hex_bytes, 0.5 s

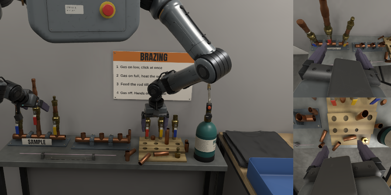R 50 556 1214, -3 98 18, 99 0 16, 94. L -496 466 1212, 14 62 77, 98 0 -18, 94. Base. Camera 1472, 1 32 95, 100 -3 0

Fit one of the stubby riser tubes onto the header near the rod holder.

6C035DAD68037F67E3964800800800800800800000800800800
